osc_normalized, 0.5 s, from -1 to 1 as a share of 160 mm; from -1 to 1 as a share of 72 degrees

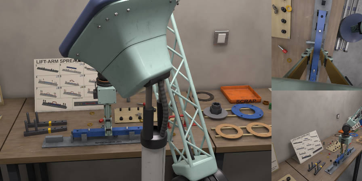R 686 -33 57, 1 0 -100, -89 46 -1, 27. Base. Camera -490 549 869, 77 -48 -42, -53 -85 0

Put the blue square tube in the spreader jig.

[0.001, 0.001, -0.019, 0.000, 0.000, 0.000, 0.55, 0.000, 0.000, 0.000]
